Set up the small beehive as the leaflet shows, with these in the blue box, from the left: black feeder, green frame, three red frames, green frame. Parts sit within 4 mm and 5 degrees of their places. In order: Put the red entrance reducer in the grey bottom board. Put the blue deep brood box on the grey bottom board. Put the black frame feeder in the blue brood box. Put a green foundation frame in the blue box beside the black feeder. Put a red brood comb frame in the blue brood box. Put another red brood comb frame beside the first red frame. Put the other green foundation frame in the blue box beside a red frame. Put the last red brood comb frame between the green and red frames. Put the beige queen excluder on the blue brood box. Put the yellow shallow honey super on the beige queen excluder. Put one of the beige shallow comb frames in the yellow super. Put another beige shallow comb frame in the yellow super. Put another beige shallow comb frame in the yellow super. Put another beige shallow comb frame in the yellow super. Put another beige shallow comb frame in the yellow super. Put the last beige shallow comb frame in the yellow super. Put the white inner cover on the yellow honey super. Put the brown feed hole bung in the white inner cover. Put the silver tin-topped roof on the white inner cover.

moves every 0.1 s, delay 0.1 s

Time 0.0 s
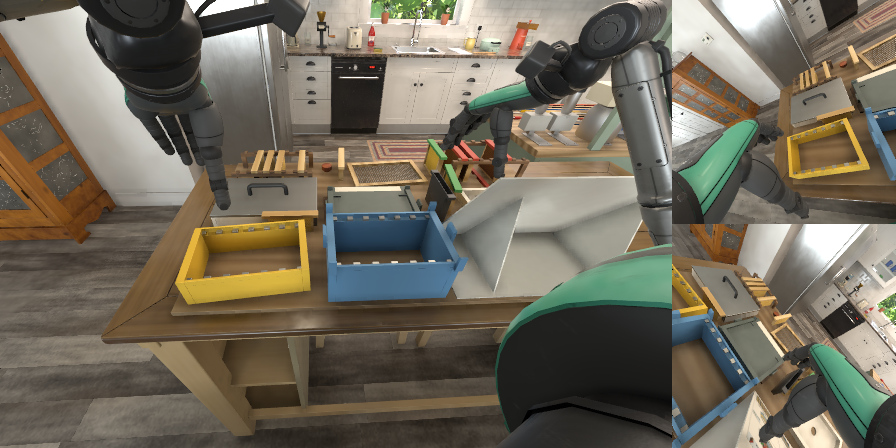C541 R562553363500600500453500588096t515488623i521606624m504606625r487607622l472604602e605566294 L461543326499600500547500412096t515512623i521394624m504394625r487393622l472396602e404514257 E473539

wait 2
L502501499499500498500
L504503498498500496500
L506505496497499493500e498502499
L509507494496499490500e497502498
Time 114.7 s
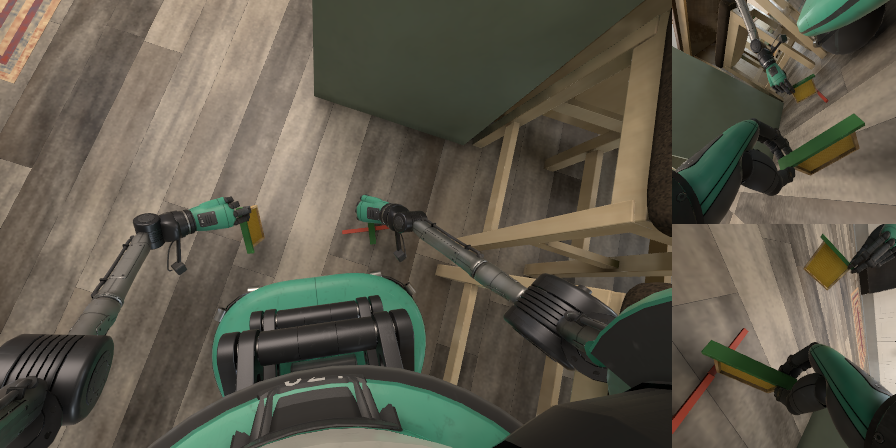C581 R541704296523588542403524503001t515539623i523559626m506552624r490543556l478542551e582588234 L445690287523589540404528492014t515467624i524438624m506437625r490457556l478459551e424589218 E492552

R503500500
R506502500
R506503501
R504503501
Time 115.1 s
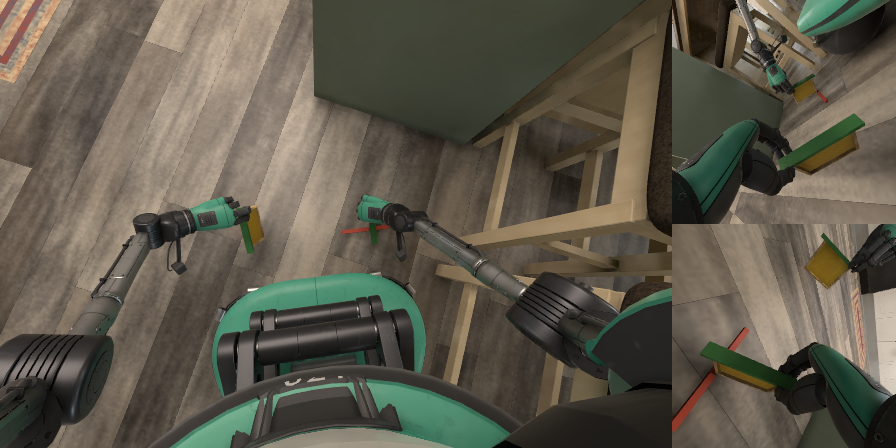C581 R543704297523588542403524504001t515539623i523559626m506553624r490543556l478542551e583588236 L445690287523589540404528492014t515467624i524438624m506437625r490457556l478459551e424589218 E492552

R502503501
R502503499
hold
hold
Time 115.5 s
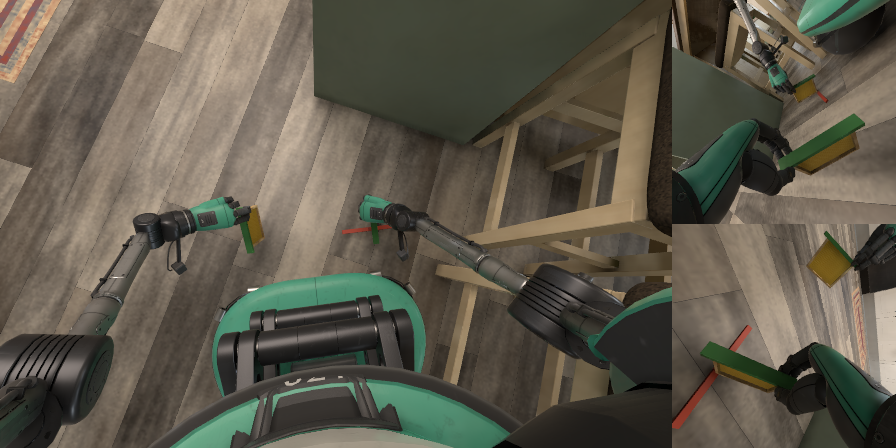C581 R544706297523588542403524503001t515539623i523559625m506553624r490543556l478542551e583588238 L445690287523589540404528492014t515467624i524438624m506437625r490457556l478459551e424589218 E492552

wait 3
R500500501
hold
R500500500t503513495
hold
hold
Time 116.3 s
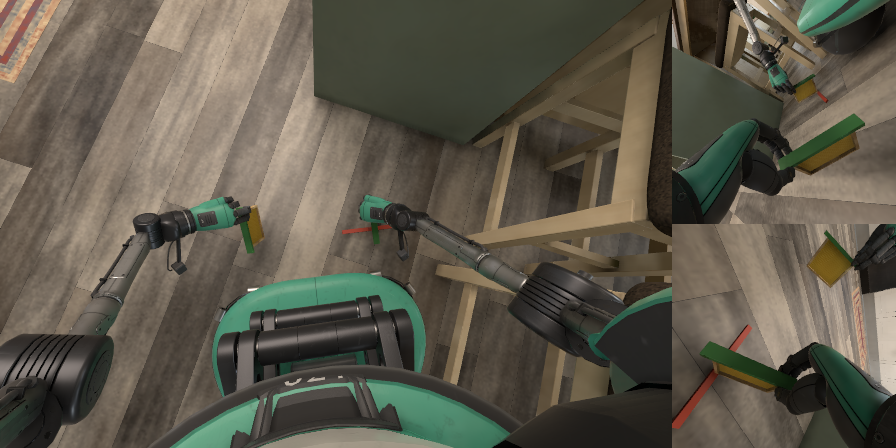C581 R544706297523588542403524503001t515539623i523558625m506553624r490543556l478542551e583588239 L445690287523589540404528492014t515467624i524438624m506437625r490457556l478459551e424589218 E492552

R498500500
R495500500
R493500499
R493500499
R493500500
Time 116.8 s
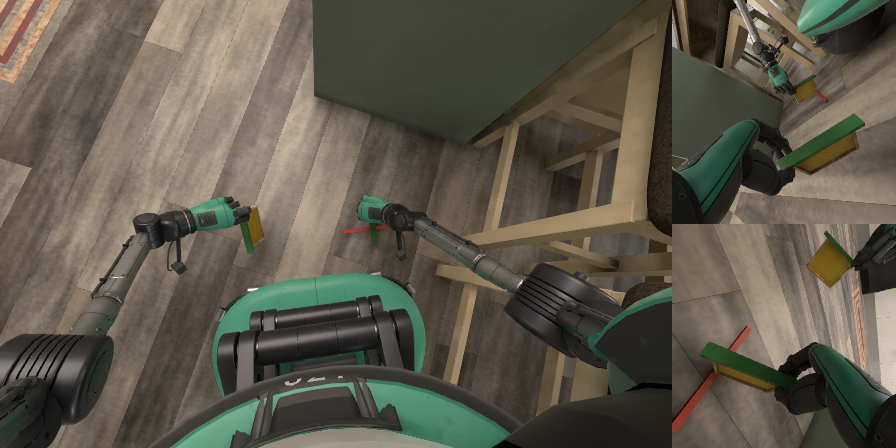C581 R542706297523588542403524503001t515539623i523559625m506552624r490543556l478542551e581588238 L445690287523589540404528492014t515467624i524438624m506437625r490457556l478459551e424589218 E492552

R493500500
R491500499
R490500498
R490499498
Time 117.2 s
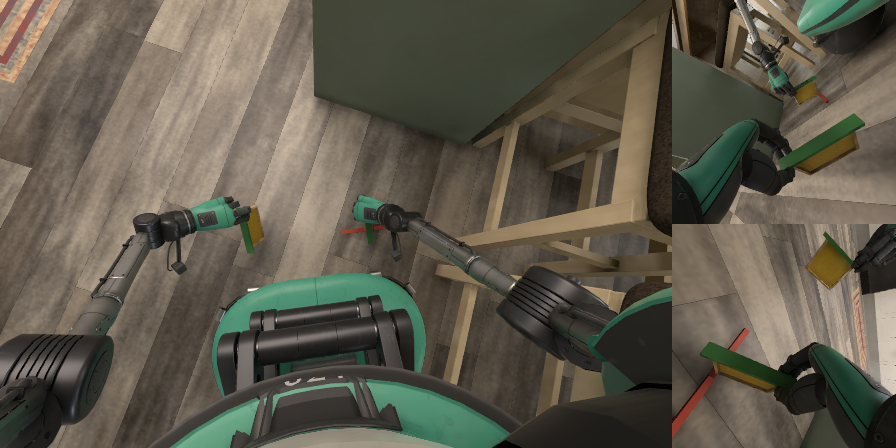C581 R538706296523588542403524503001t515539623i523558625m506553624r490543556l478542551e578589236 L445690287523589540404528492014t515467624i524438624m506437625r490457556l478459551e424589218 E492552

R490499499
R491499500
R492500499
R495500499
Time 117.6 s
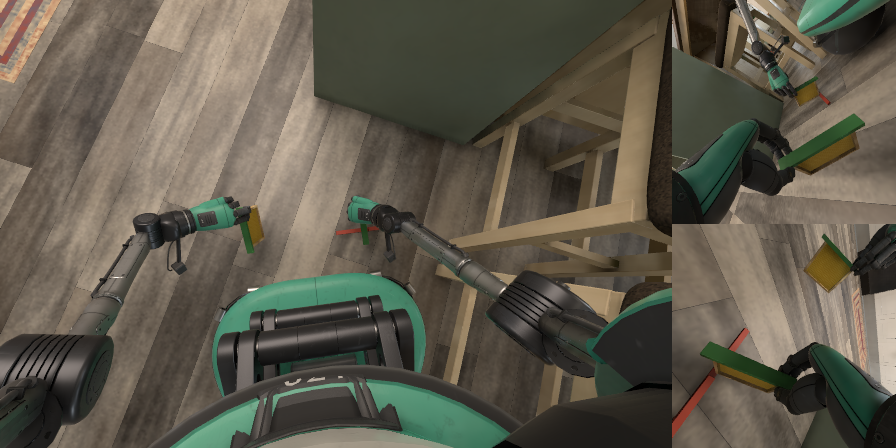C581 R534706296523588542403524504001t515539623i523558625m506553624r490543556l478542551e575590235 L445690287523589540404528492014t515467624i524438624m506437625r490457556l478459551e424589218 E492552

hold
R499499500
hold
hold
R494500500499500501500
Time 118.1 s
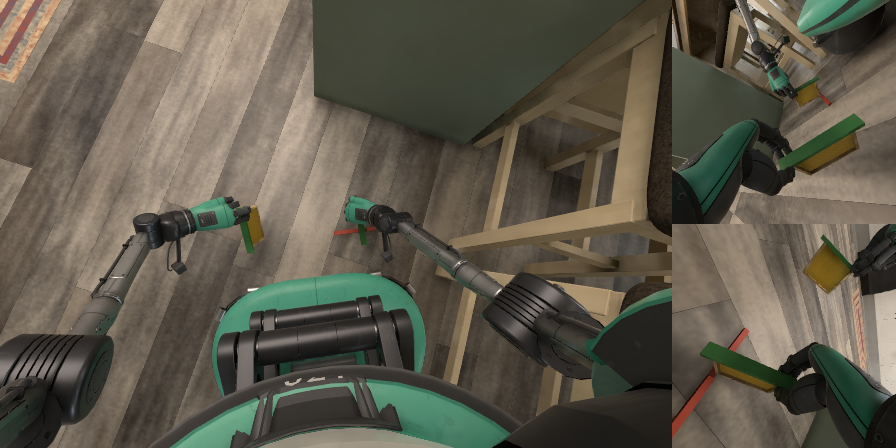C581 R534706296524588542403524504001t515539623i523558625m506553624r490543556l478542551e575591235 L445690287523589540404528492014t515467624i524438624m506437625r490457556l478459551e424589218 E492552

R488500501498500502500
R485500502497501502500
R485501501497501502500
R483501500497500502500
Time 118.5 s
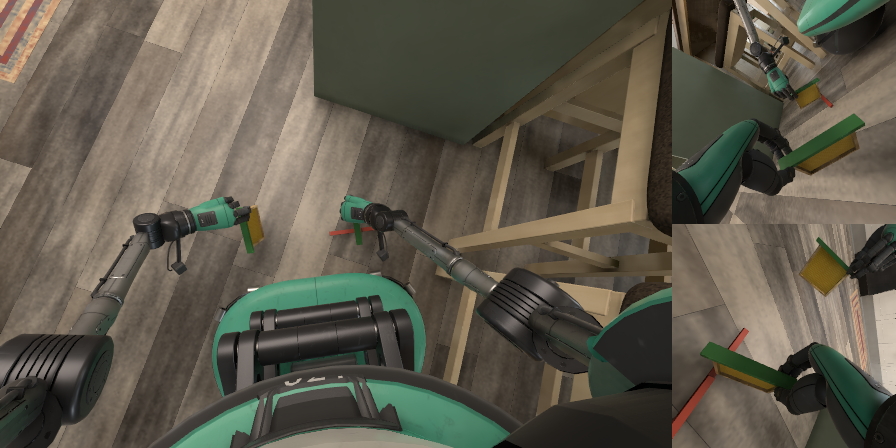C581 R528707296522590539403522503001t515539623i523558625m506553624r490543556l478542551e571591237 L445690287523589540404528492014t515467624i524438624m506437625r490457556l478459551e424589218 E492552

R481500501497500503500
R480500501497500504500
R480501501497500504500
R480501501496501503500
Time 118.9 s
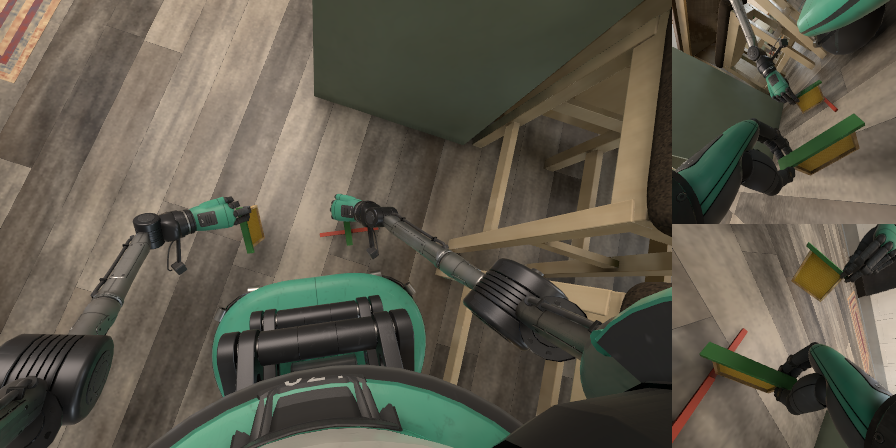C581 R520707296517592535402517502001t515539623i523558625m506553624r490543556l478542551e566591241 L445690287523589540404528492014t515467624i524438624m506437625r490457556l478459551e424589218 E492552

R481500501497501503500
R480500500497500503500
R481501500497500503500
R484501501497500503500
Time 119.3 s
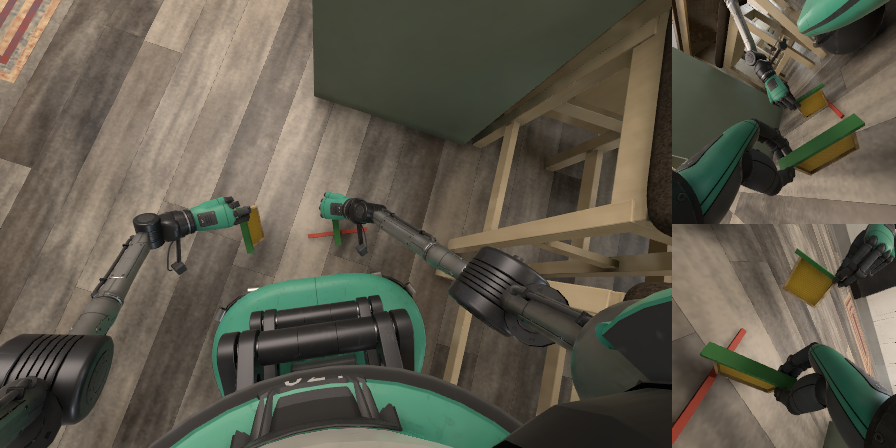C581 R511708296513594530401513502001t515539623i523558625m506553624r490543556l478542551e560591245 L445690287523589540404528492014t515467624i524438624m506437625r490457556l478459551e424589218 E492552

R487500500498500502500
R489500500499500502500
R492500500 L502500500
R497498500 L508502501500499502500
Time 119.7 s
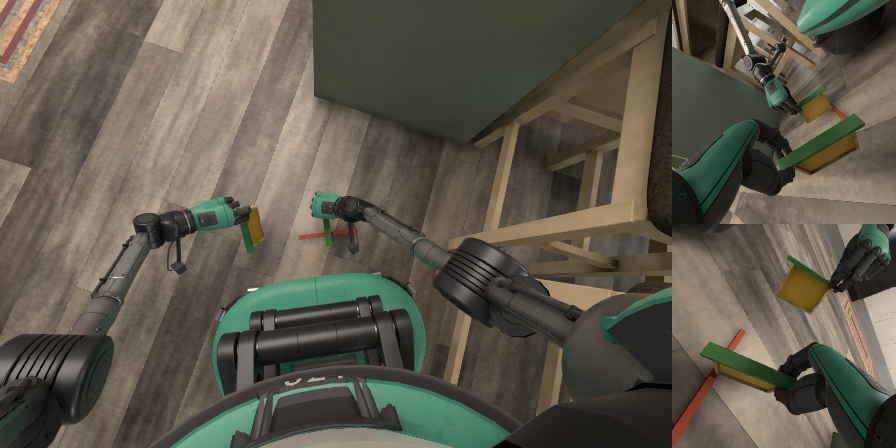C581 R505708296510596528400509502001t515539623i523558625m506553624r490543556l478542551e555591247 L445690287523589540404528492014t515467624i524438624m506437625r490457556l478459551e424589218 E492552

R502496500 L516504501499499504500
R503490500 L521506501499499506500
R503485500 L523506503499499506500
R511488501500500501500 L524507502499499506500
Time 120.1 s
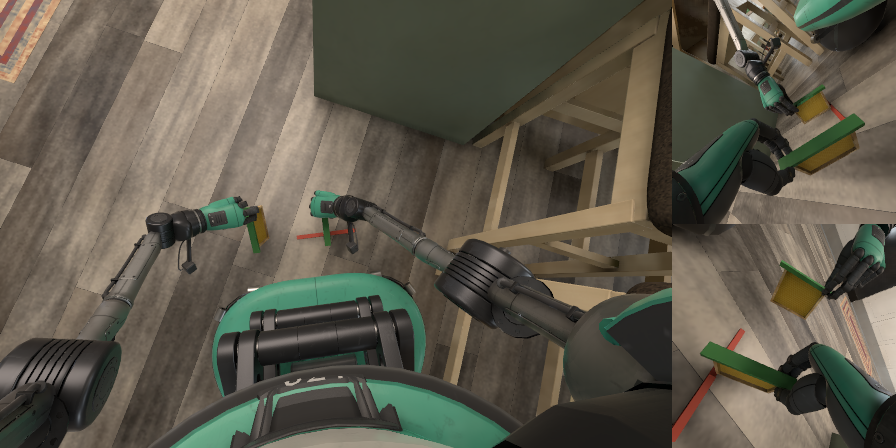C581 R505705296510595528401510502001t515539623i523558625m506552624r490543556l478542551e562591245 L452692288517591539403522490014t515467624i524438624m506437625r490457556l478459551e428590216 E492552

R521493501 L524507502499499506500
R532496503500500502500 L525507501499498506500
R540498503 L524506502499498507500
R543499504500500502500 L524507502499499507500
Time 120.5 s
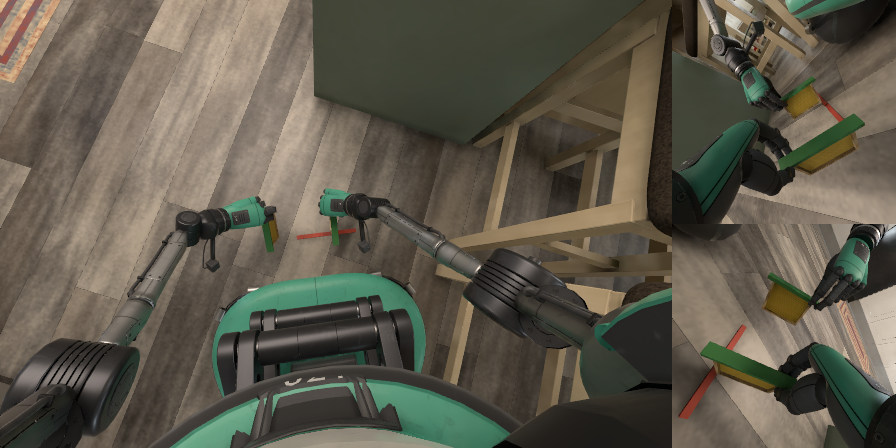C581 R516702297508596528400508502001t515539623i523558625m506552624r490543556l478542551e572590243 L462696288507592538402512488014t515467624i524438624m506437625r490457556l478459551e433591215 E492552

R543499504500500502500 L524507502500499506500
R540499504500500502500 L521506501500499505500
R534499503 L515506501499499504500
R523503502500500501500 L509508501
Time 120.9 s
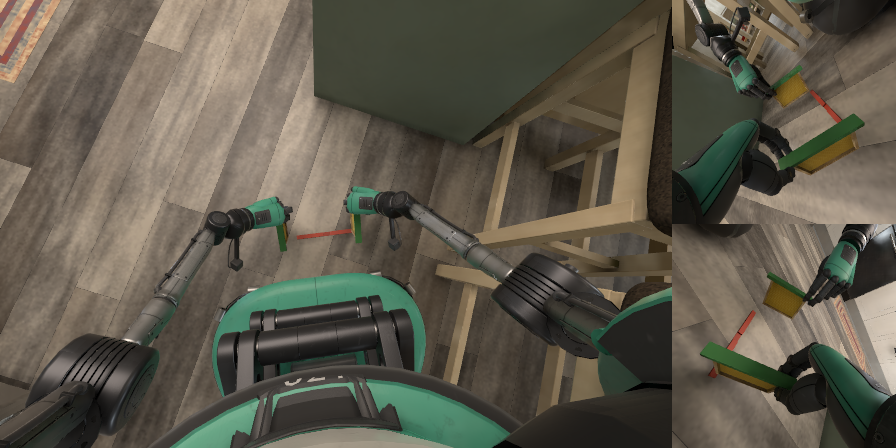C581 R534702299505596529400504502001t515539624i523558625m506552624r490543556l478542551e579588241 L471699289498593537401504487014t515467624i524438624m506437625r490457556l478459551e437592217 E492552

R513507501 L505510500500500501500
R505509501 L503510500
R502508500 L501508500
R500505499 L501505499t503475490i497514495m500510496
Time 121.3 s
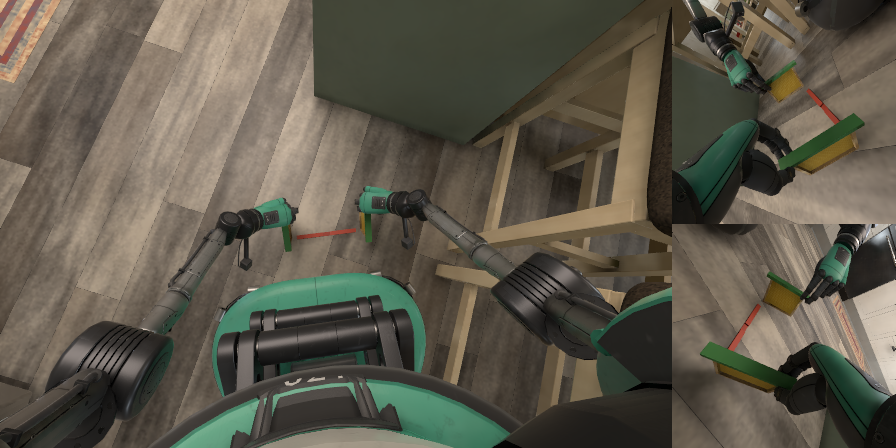C581 R539705299504596529400503502001t515539624i523558625m506552624r490543556l478542551e576589242 L473703290497593537401502486014t515467624i524438624m506437625r490457556l478459551e441592221 E492552

hold
hold
hold
hold
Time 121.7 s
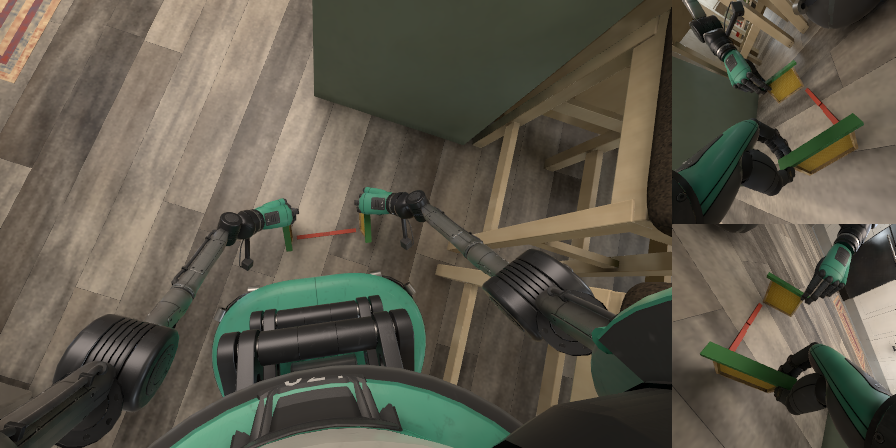C581 R538706299504596529400504502001t515539624i523558625m506552624r490543556l478542551e575589243 L474704289497593537401502486014t515467624i522438624m507437625r490457556l478459551e442592222 E492552

hold
L500500501
hold
hold
hold
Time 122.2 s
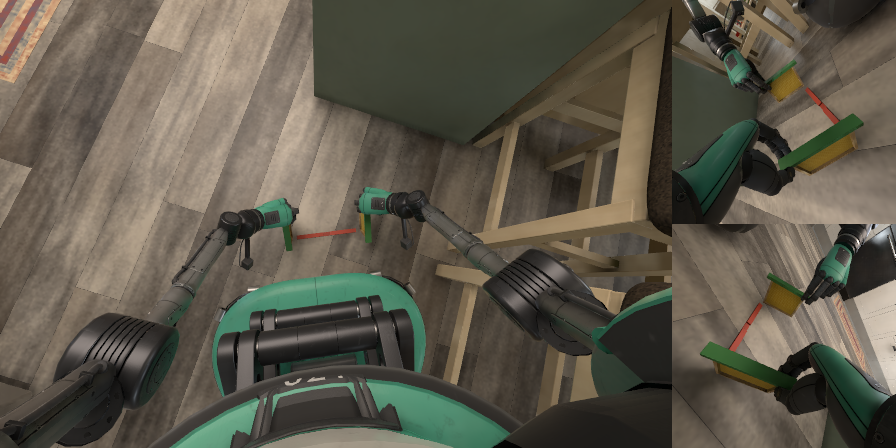C581 R539706299504596529400504502001t515539624i523558625m506552624r490543556l478542551e575589243 L474704290497593537401502486014t515467624i522438624m507437625r490457556l478459551e442592222 E492552

R497503501
R495505501 L501500500
R494506500 L503503500
R495506500 L505506500
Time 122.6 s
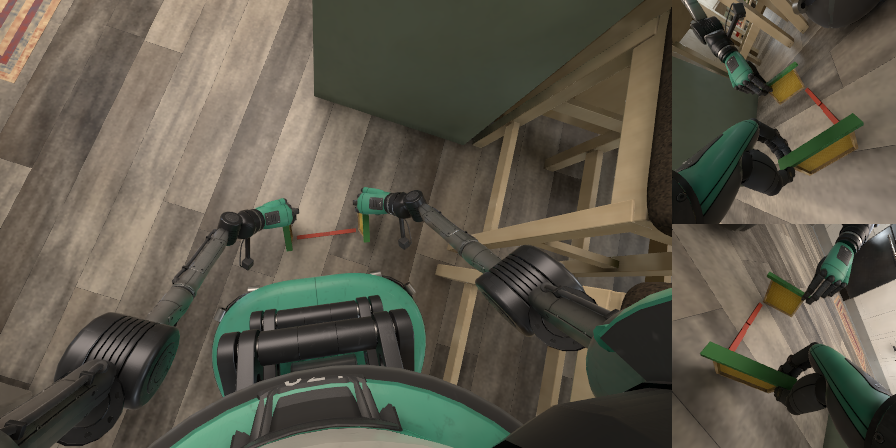C581 R537708299504596529400504502001t515539624i523558625m506552624r490543556l478542551e571590245 L474705290497593537401502486014t514467624i522438624m507437625r490457556l478459551e443592223 E492552

R495504500 L505506499
R496502499 L504505500
R496501499 L504503499
R497501500 L504502499
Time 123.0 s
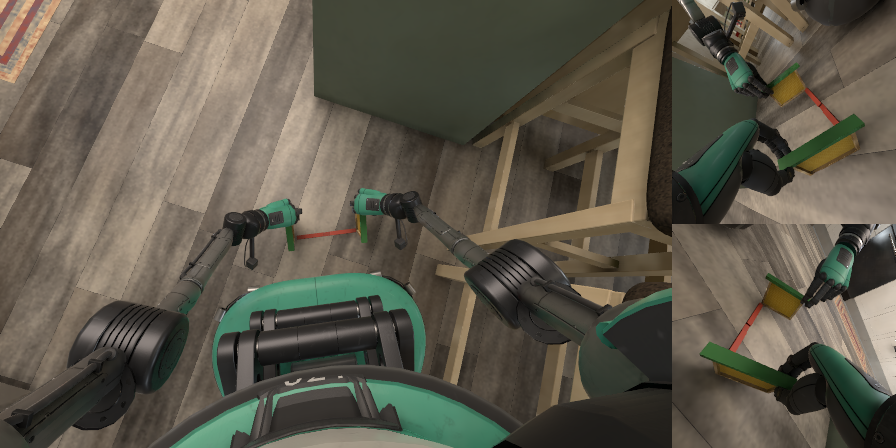C581 R535709299504596529400503502001t515539623i523558625m506553624r490543556l478542551e568590246 L476707290497593537401502486014t513467624i522438624m507437625r490457556l478459551e445592227 E492552

R498500500 L503501499
R497500499 L503501499
R497500499 L503501499
R497500500 L503501499
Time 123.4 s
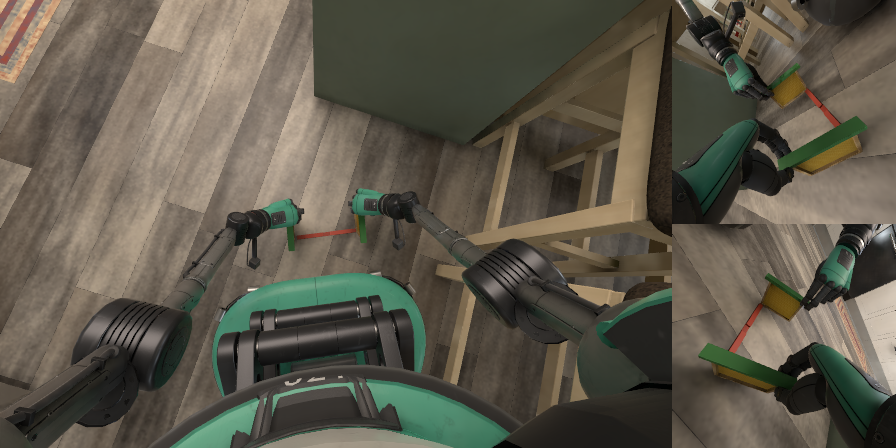C581 R534709299504596529400504502001t515539623i523558625m506553624r490543556l478542551e567590246 L478707290497593537401502486014t512467624i522438624m507437625r490457556l478459551e446592227 E492552

hold
R499499500
hold
hold
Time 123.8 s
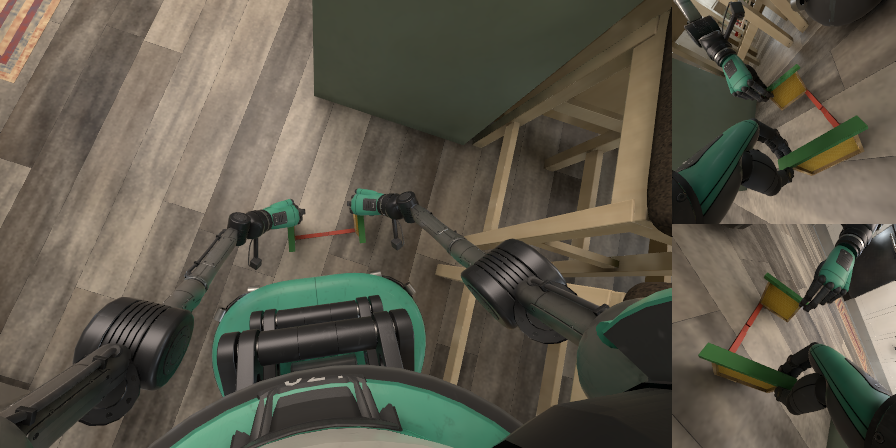C581 R533709299504596529400504502001t515539623i524558625m506553624r490543556l478542551e567590246 L478707290497593537401502486014t513467624i522438624m507437625r490457556l478459551e446592227 E492552

hold
R500497500 L500497500
R500494500 L500494500
R500493500 L500493501
R500494500 L500494500t506476490i499513495
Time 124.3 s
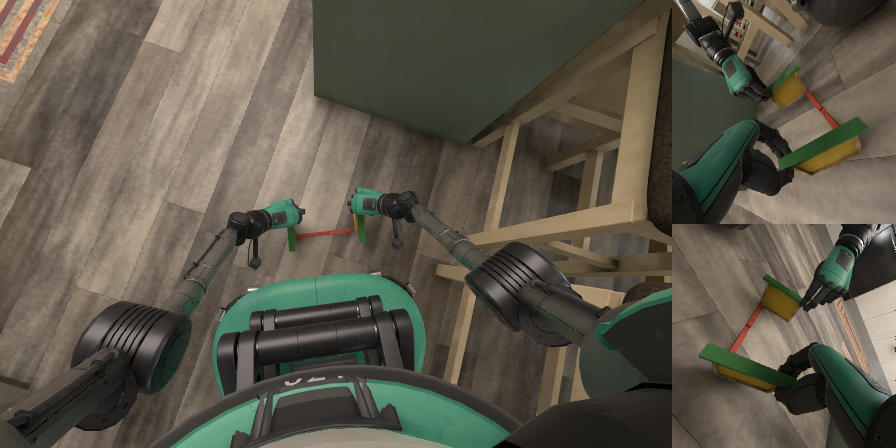C581 R533708299504596529400504502001t515539623i524558625m506553624r490543556l478542551e571590244 L478705290497593537401502486014t513467624i522438624m507437625r490457556l478459551e445592224 E492552

R500494500 L500494500
R499493499 L500493500
R500493500 L500493500
R500493500 L500494500
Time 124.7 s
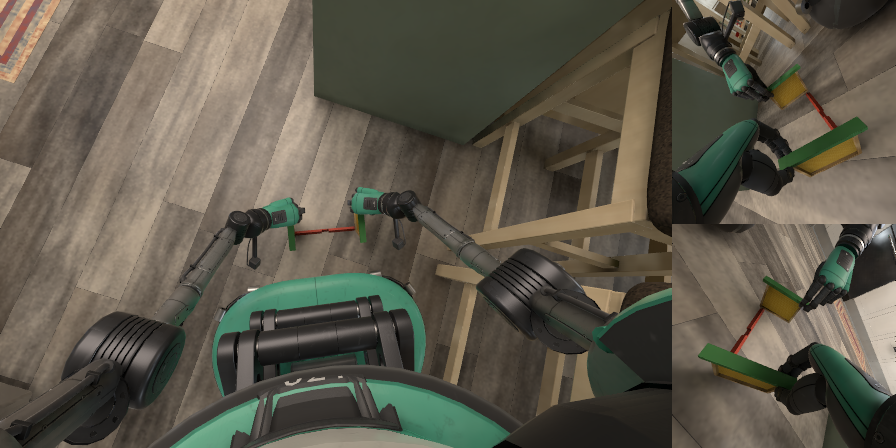C581 R533705299504596529400504502001t515539623i524558625m506553624r490543556l478542551e574590242 L478703290497593537401502486014t514467624i523438624m507437625r490457556l478459551e443592221 E492552

R499493500 L501493500
R500494500 L500493499
R500494500 L500494500e492500495
R500494499 L500494501e492500497
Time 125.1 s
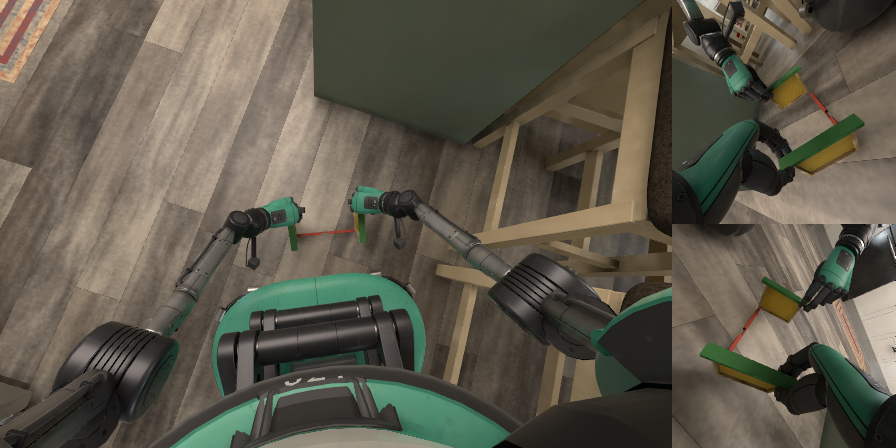C581 R533702299504596529400504502001t515539623i524558625m506553624r490543556l478542551e578589241 L478700290497593537401502486014t515467624i523438624m507437625r490457556l478459551e440593218 E492552

R500494499 L500494500
R500495500 L499495500
R500497500
hold
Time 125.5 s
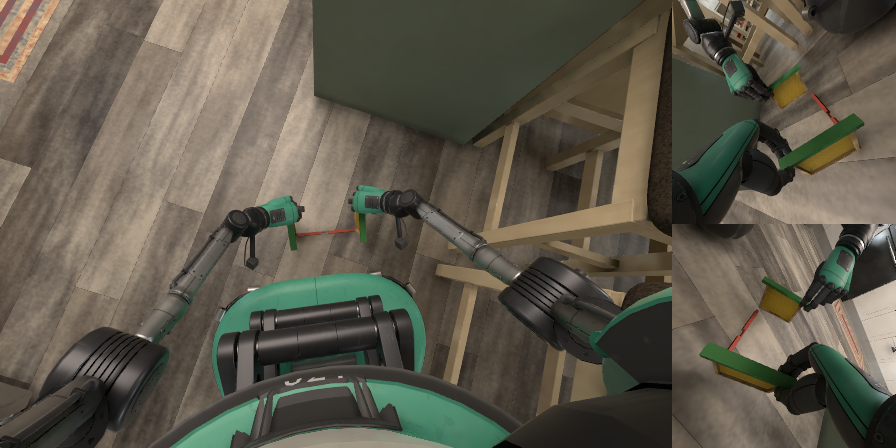C581 R533700299504596529400504502001t515539623i524558625m506553624r490543556l478542551e580588240 L478698290497593537401502486014t515467624i523438624m507437625r490457556l478459551e439592217 E492552

hold
hold
R502500500500501501500 L498500500500499499500
R503501500501502502500 L496500500
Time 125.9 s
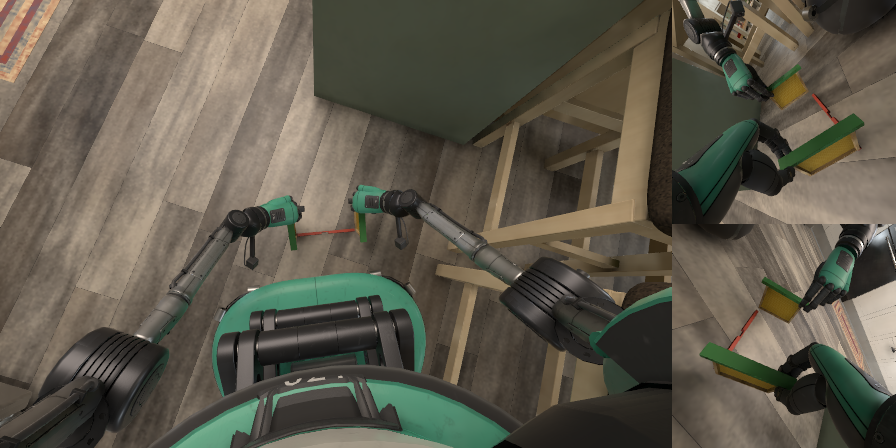C581 R534700299504596529400503503001t515539623i524558625m506553624r490543556l478542551e580588240 L478698290497593537401503486014t515467624i523438624m507437625r490457556l478459551e439592217 E492552

R504501499 L495501499501499498500
R504501499501501502500 L495501499501498498500
R505501500501502502500 L495501499500498498500
R504501500500502502500 L495501500500498498500
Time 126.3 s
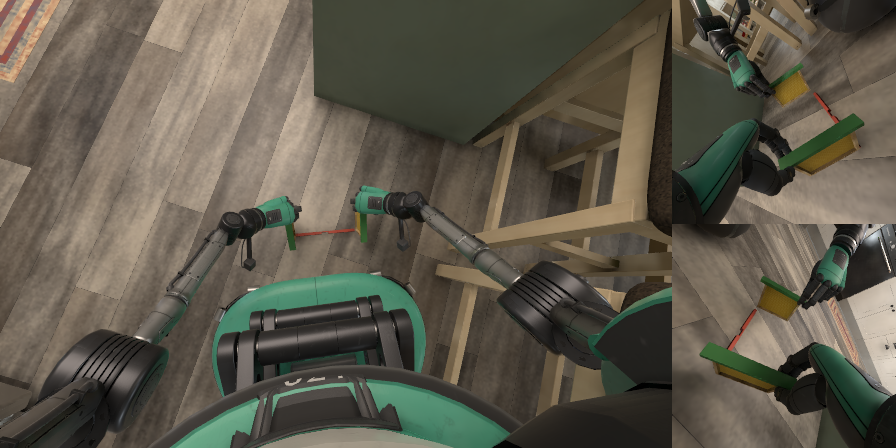C581 R535701299502595530400500505001t515539623i524558625m506553624r490543556l478542551e579589238 L476699290499593537402506483014t515467624i523438624m507437625r490457556l478459551e439592216 E492552

R504501500500502502500 L494501500501499498500
R504501499501502502500 L495501500501499498500
R504501499 L495501500501498498500
R504501499500502501500 L495501500501498498500
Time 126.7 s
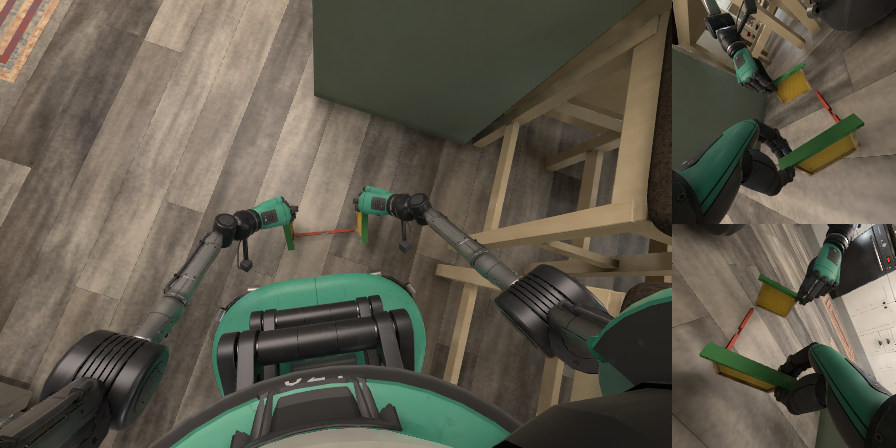C581 R537701299500595531400498507001t515539623i524558625m506553624r490543556l478542551e579589237 L473699290501592538402509481014t515467624i523438624m507437625r490457556l478459551e439592217 E492552

R504501500500502502500 L495502499500498498500
R504501499500502502500 L494502500500498498500
R504501500501502502500 L494501500501499498500
R505501500501502502500 L495501500501499498500
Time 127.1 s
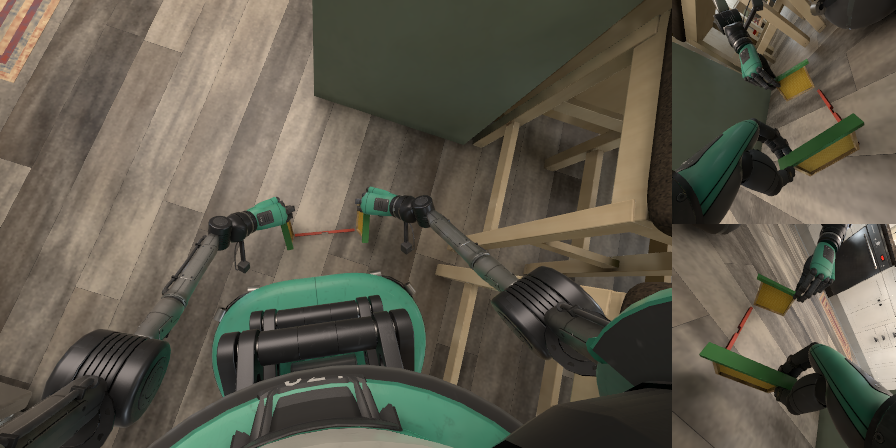C581 R539702299498595531401495511001t515539623i524558625m506553624r490543556l478542551e578590237 L471700290503592539403512479014t515467624i523438624m507437625r490457556l478459551e439592217 E492552

R504501499500501502500 L495501499500498498500
R503501499500501502500 L495501499500498498500
R503501500501502502500 L496502499501499498500
R503502500 L497502500501499498500
